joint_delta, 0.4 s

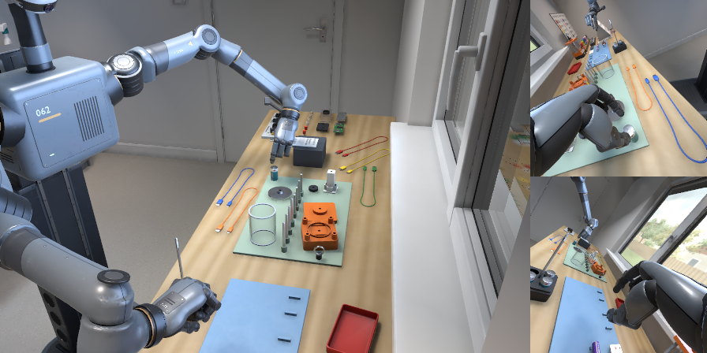R joints 64 35 -29 32 118 -86 -86, 694 -183 178, 4 49 -87, 8 86 50, 18, tips 17 23 123, 26 70 125, 6 44 75, -13 40 67. L joints 65 98 -121 67 -10 72 65, 384 548 98, -21 -9 -97, -48 88 2, 18, tips 17 -22 124, 26 -70 125, 6 -44 75, -13 -40 67. Torso joints 676. Base. Camera 1133 -595 797, -50 71 -49, 83 56 -3

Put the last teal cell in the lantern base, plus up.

R501499500498500500499499t500500500i500500500m500500501r500500500 L477479500489521487483501t500499500i500501500m500500500r500500499 B500500500
